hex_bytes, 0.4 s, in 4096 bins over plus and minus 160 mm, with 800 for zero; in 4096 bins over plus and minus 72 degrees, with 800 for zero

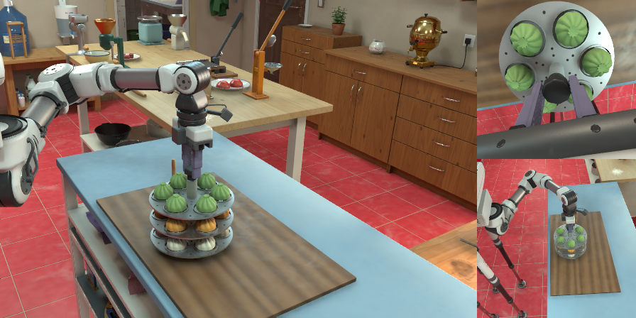R -94 494 1055, 0 100 0, 56 0 -83, 34. Base. Camera 706, 1 40 92, 100 -4 0

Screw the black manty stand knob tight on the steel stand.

7F6802802800801DB7C54800800800
